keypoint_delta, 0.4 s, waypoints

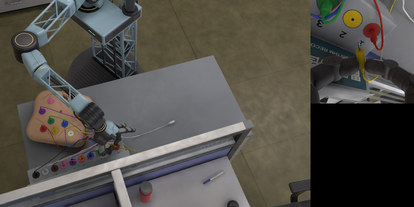R -94 1638 650, 32 94 -12, 57 -9 82, 7, tips 0 -17 158, 30 113 167, 0 13 160, -30 115 165. Base. Camera 1811, 5 88 48, 100 -6 0

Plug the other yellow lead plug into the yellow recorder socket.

R468507507564469497548471491t500502499i500506495m500496498r500500500 B500500500
